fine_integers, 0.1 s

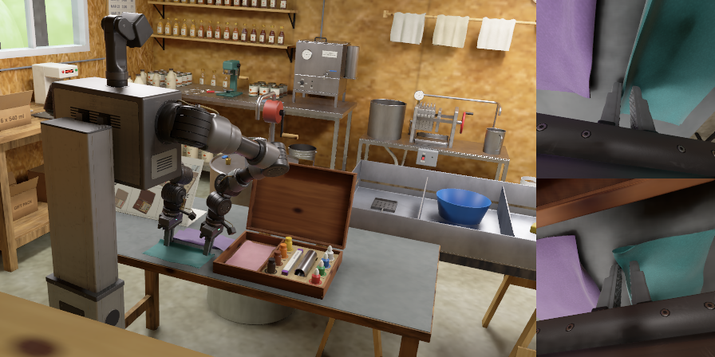R 381 -110 16, -6 19 -98, -99 -14 3, 13. L 359 62 15, -5 9 -99, -99 -14 4, 13. Base. Camera -1077 -1092 924, 84 43 -32, 47 -88 6
38089,-10975,1559,-22822,19915,2567,1296,35908,6205,1474,-23404,20329,1549,1307,0,0,0

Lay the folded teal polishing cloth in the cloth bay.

37816,-11069,1449,-22819,19920,2557,1092,35610,6167,1403,-23323,20351,1453,1113,-1,0,3
